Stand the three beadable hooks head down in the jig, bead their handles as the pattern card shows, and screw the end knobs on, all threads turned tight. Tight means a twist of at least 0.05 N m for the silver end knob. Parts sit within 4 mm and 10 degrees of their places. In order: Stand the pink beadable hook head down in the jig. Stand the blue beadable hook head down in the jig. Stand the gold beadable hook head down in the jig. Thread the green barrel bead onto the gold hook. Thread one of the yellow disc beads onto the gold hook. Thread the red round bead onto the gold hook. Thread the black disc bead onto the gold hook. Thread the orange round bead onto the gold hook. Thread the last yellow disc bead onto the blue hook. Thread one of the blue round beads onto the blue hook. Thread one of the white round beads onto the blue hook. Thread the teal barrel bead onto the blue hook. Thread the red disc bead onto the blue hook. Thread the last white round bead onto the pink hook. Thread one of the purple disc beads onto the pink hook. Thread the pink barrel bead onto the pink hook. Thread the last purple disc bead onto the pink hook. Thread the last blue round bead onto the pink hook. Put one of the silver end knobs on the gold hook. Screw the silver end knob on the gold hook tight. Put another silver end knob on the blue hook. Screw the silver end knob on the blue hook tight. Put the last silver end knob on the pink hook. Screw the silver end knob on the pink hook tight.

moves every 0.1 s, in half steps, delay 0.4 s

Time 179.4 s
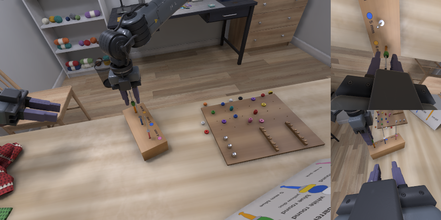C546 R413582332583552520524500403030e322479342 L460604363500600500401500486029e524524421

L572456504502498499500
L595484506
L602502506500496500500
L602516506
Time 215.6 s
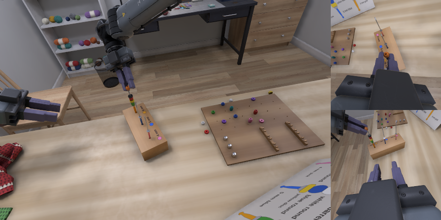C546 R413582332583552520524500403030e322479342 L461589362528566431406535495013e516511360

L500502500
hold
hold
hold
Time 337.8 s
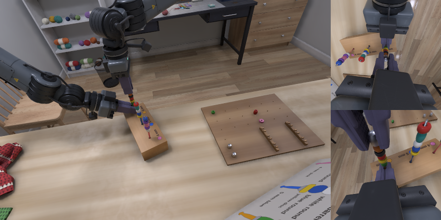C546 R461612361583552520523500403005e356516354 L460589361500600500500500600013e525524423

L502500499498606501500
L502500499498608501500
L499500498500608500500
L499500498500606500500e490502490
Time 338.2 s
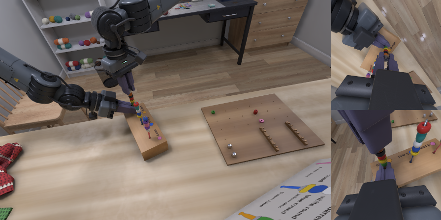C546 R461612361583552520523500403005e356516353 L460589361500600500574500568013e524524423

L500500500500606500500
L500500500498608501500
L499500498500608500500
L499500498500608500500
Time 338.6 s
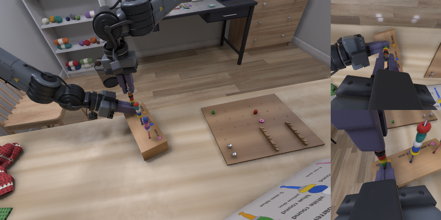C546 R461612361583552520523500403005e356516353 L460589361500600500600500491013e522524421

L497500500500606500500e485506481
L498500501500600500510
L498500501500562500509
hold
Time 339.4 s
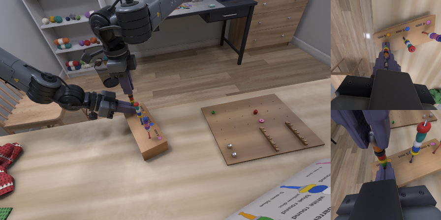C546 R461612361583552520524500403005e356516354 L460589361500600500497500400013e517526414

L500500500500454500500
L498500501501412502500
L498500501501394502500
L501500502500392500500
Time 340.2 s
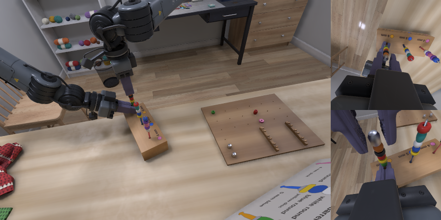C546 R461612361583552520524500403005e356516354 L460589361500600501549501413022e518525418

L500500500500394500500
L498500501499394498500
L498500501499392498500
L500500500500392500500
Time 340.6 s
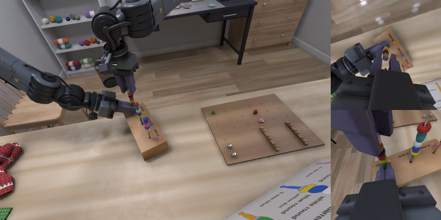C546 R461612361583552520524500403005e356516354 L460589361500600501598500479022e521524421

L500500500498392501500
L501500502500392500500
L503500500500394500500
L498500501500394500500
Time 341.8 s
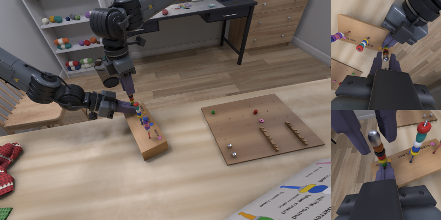C546 R461612361583552520524500403005e356516354 L460589361500600500435500576022e525524421

L500500500500392500500
L498500501500400500500
L500502500500438500500
hold
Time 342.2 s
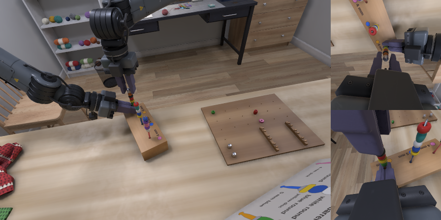C546 R461612361583552520524500403005e356516354 L460589361500600500400500503022e522525418

hold
L501500502500500500478
hold
hold
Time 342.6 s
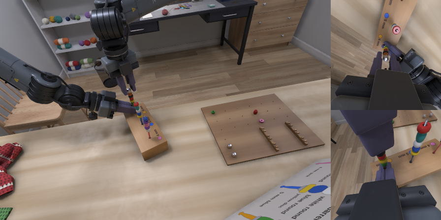C546 R461612361583552520524500403005e356516354 L460589361500600500421500439022e519525416

hold
hold
hold
hold
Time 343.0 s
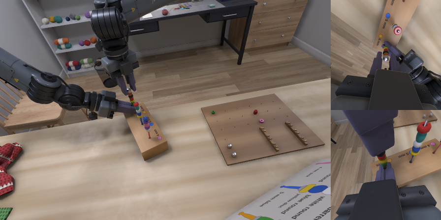C546 R461612361583552520524500403005e356516354 L460589361500600500422500438022e518525416

hold
L500500500500548500500
L500500500500594500500
L500500500500608500500
L498500501499608498500
L500500500499608498500
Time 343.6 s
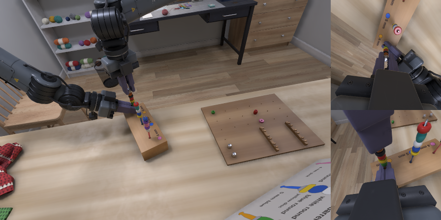C546 R461612361583552520524500403005e356516354 L460589361500600500419500442013e519525416

L500500500500608500500
L500500500500608500500
L500500500499608498500
L500500500499608498500
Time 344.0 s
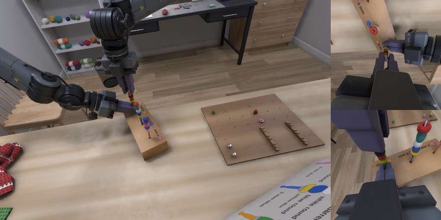C546 R461612361583552520524500403005e356516354 L460590361500600500402500520013e523525419

L500500500500608500500
L500500500500608500500
L500500500498606501500
L500500500498606501500
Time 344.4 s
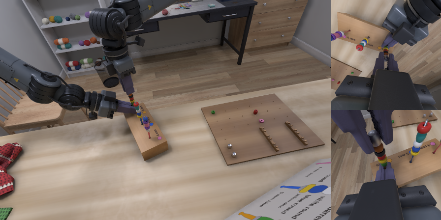C546 R461612361583552520523500403005e356516354 L460590361500600500450500586013e525524421

L500500500499608498500
L500500500499608498500
L500500500500608500500
L500500500500608500500
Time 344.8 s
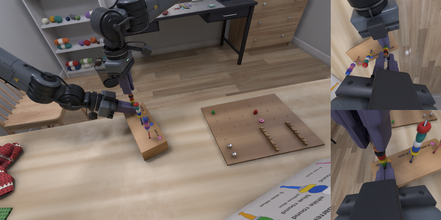C546 R461612361583552520523500403005e356516354 L460590361500600500530500596013e525524423

L500500500498608501500
L500500500500608500500e492502496
L499500498500608500500
L499500498500608500500
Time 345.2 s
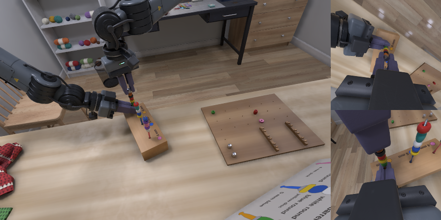C546 R461612361583552520523500403005e356516354 L460590361500600500591500542013e524524422

L500500500500608500500
L500500500500608500500
L500500500500610500500
L497500500500610500500
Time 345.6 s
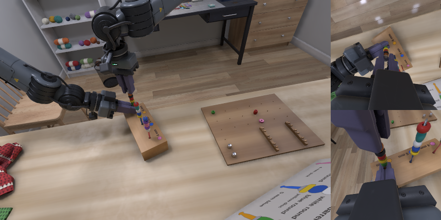C546 R461612361583552520523500403005e356516354 L460590361500600500592500461013e522525421

L497500500500600500500e488502482
L498500501500562500500
R500500503501498502500 L500500500500522500500
L500500500
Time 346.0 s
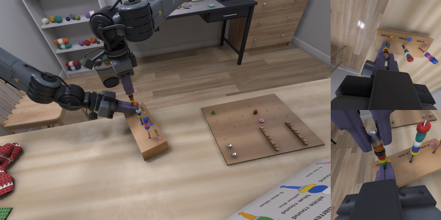C546 R461612361583552520523500403005e356516354 L460590361500600500533500406013e519525417

hold
hold
hold
L498500501500500500513
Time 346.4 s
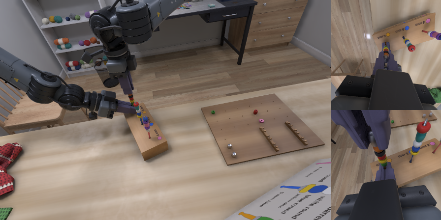C546 R461612361583552520523500403005e356516354 L460590361500600500496500400013e517526414

hold
hold
hold
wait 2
L500500500500478500500
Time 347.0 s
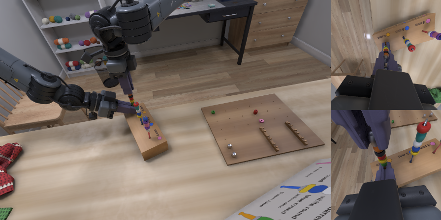C546 R461612361583552520524500403005e356516353 L460590361500600500496500400013e517526414

L500500500500436500500
L501500502501408502500
L500500503501400502500
L498500501500398500500
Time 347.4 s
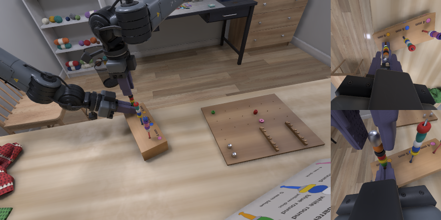C546 R461612361583552520524500403005e356516353 L460589361500600500496500400026e517526414

L500500500500398500500
L501500502500400500500
L500500500500400500500
L500500500500400500500
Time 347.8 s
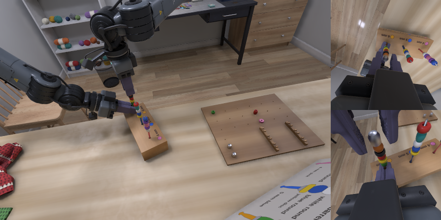C546 R461612361583552520524500403005e356516353 L460590361500600501554501416026e519525418

L500500500500400500500
L498500501500400500500
L501500502500400500500
L501500502500400500500
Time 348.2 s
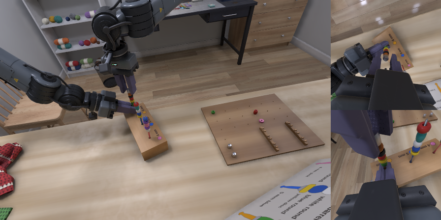C546 R461612361583552520524500403005e356516353 L460590361500600501598500479026e521524421

L498500501500400500500
L498500501500400500500
L500500500500400500500
L500500500500400500500
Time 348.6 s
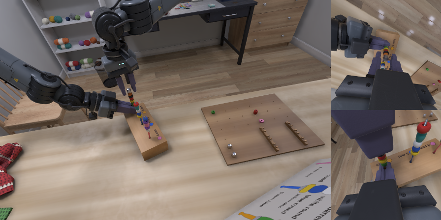C546 R461612361583552520524500403005e356516353 L460590361500600500585500553026e524524423

L500500500500400500500
L501500502502400499500
L500500503502400499500
L498500501500400500500
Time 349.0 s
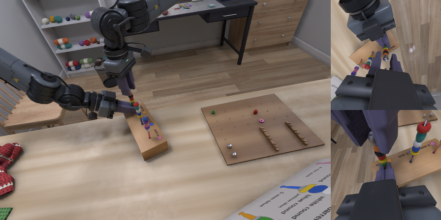C546 R461612361583552520524500403005e356516353 L460590361499600500523500597026e525523423

L500500500500400500500e489504486
L500500500500422500500
L498500501500464500500
L501502502500492500500
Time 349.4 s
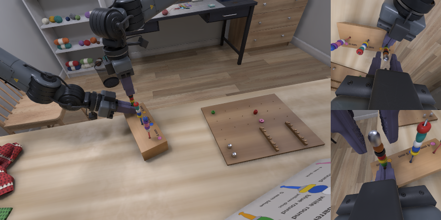C546 R461612361583552520524500403005e356516353 L460589361500600500448500585026e525524422

hold
L498500501
R500500503500500500525 L498486501
L500462500500498500500
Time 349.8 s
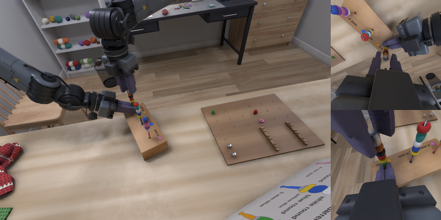C546 R461612361583552520524500403005e356516353 L460589361500600500411500546026e524524420

L521452491500490500500
L555460476500476500500
R493496501 L579478465500468500500
R481488492 L590498459500468500500
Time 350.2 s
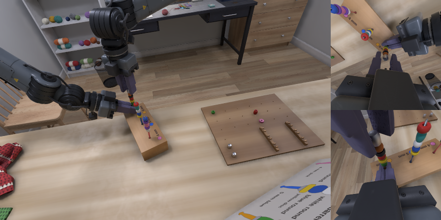C546 R461612361583552520524500403005e356516354 L460588361500600500411500545026e524524419

R471480480 L590516456500468500500
R473476463 L592532458502466499500
R492480445 L590542459502466499500
R517490435 L587550459499466498500
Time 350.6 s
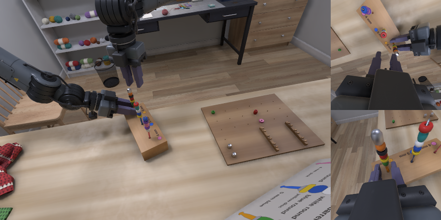C546 R461611362583552520524500403030e355515354 L471580356500600499405500531026e531523418

R528498442 L587554461499466498500
R524500456 L585554463499466498500
R513500474 L584554464499466498500
R504500489501500502500 L584554464500466497500
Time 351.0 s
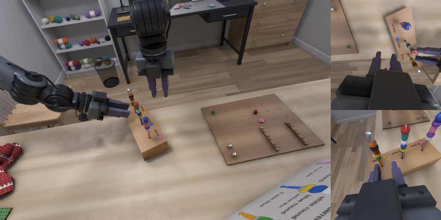C546 R456607354583552520524500403030e350512350 L491586347499600500400499506026e520523427

L584554461502468499500
L584554461500468500500
L583554462499466498500
L580552462499466498500
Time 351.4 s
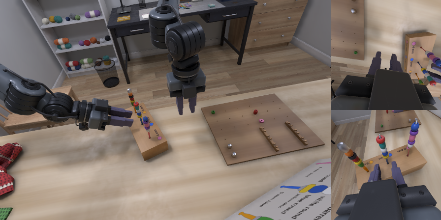C546 R461607344583552520524500403030e355513345 L510598339499600500402499479026e502524423

L569544465499472498500
L553534473499480498500
L532522485500490500500
L512508493500496500500
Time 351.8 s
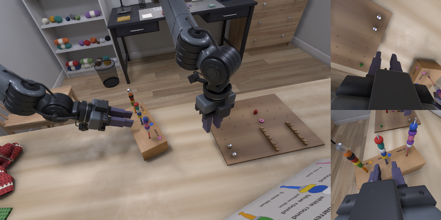C546 R461607344583553521524501403030e355513345 L529610331500600500411500455026e496525407

hold
hold
hold
L500500500
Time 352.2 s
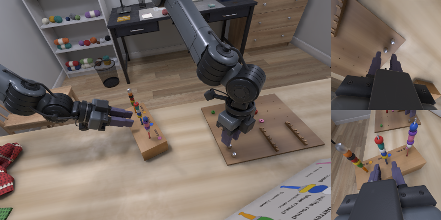C546 R461607344583553521524501403030e355513345 L541617325500600500419500442026e500524394

R506504501 L500508500
R515510503 L500524500
R525514506 L502534499
R528516506 L500534497
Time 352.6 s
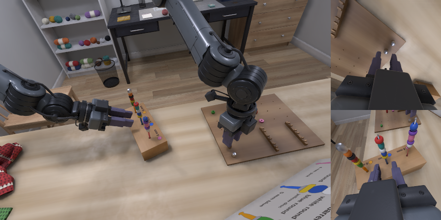C546 R461607344583553521524501403030e355513345 L541617325500600500419500441026e500524393

R528516506499500498500 L500524497
R524516504 L500512500
R518510503
hold
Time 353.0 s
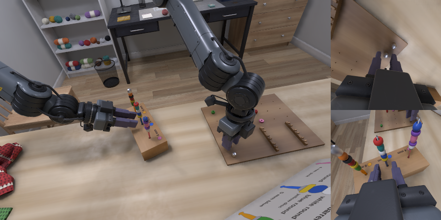C546 R465609345583552521524501403030e358515345 L541623324500600500419500441026e501524391

hold
R497500500500500500470 L500500500500500500474
hold
R500502500
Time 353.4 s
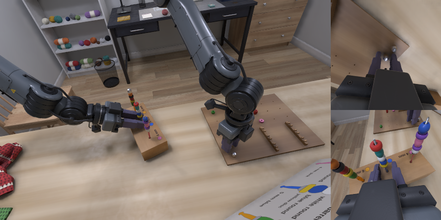C546 R470612346583552520524500403030e364517346 L541625324500600500419500441026e502524389

hold
hold
hold
hold
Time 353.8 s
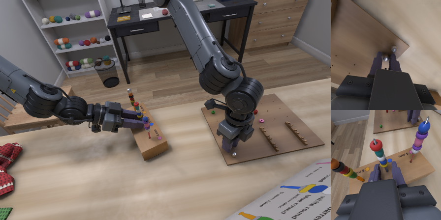C546 R469612346583552520524500403026e364517346 L541625324500600500419500441015e502524389

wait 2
L500474500500498500500
L498444501500492500500e478502520
L484422505500480500500e479504537
L467412511500468500500e488508556
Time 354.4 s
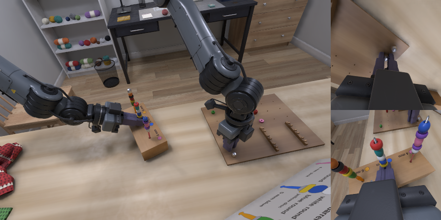C546 R469612346583552520524500403004e364517346 L541625324500600500419500441013e502524389

L444420519500464500500
L422432524501464502500
L410442525501464502500
L409448527501462502500
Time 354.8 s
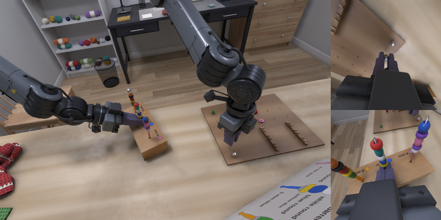C546 R469612346583552520524500403004e364517346 L540614325500600499424500435013e498524394

L404452528501462502500
L403452526501464502500e587506526
L404452528501464502500e618502513
L405456532502462503500e612494496
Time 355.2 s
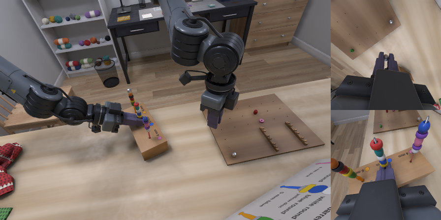C546 R469612346583552520524500403004e364517346 L525598329501600499444499417013e497525407

L401466533502462503500e576492486
L398478535501464502500e542494482
L397490534501464502500e510498487
L400500531501464502500e487502487
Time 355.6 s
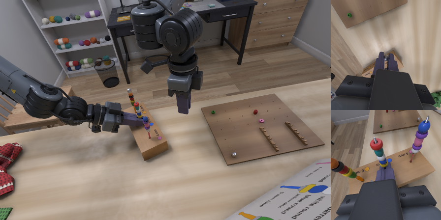C546 R469612346583552520524500403004e364517346 L504587335501600499470499405013e514526412

L417504525500472503500e478504489
L442504518500482503500e479504496
L472504510e487502500
L490502503500498500500e496500501
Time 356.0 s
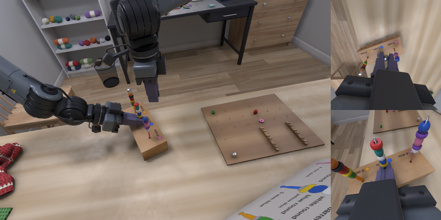C546 R469612346583552520524500403004e364517346 L482582342501600500497500400013e526525408

Le500500503
hold
hold
L502512499
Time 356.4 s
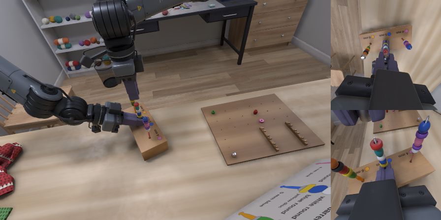C546 R469612346583552520524500403004e364517346 L469583346500600500512500401013e522526407

L499522498
L497522500
L500518500
L501514502
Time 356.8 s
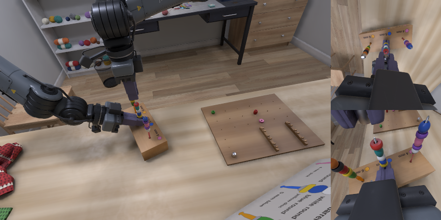C546 R469612346583552520524500403004e364517346 L468583346500600500512500401013e522526407

L498510501
L500506500
hold
hold
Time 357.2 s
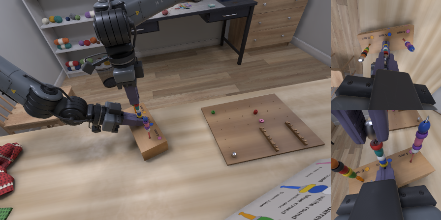C546 R469612346583552520524500403004e364517346 L468588346500600500512500401013e516526411

L500500500500544500500
L500500500500588500500
L501500502500602500500
L500500500499604498500
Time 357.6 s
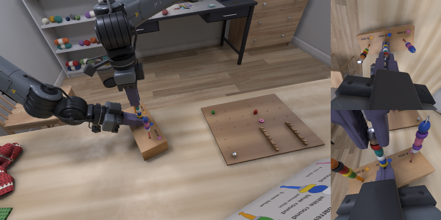C546 R469612346583552520524500403004e364517346 L468589346500600499512499401013e514526413

L500500500499604498500
L500500500500604500500
L500500500500604500500
L500500500499604498500
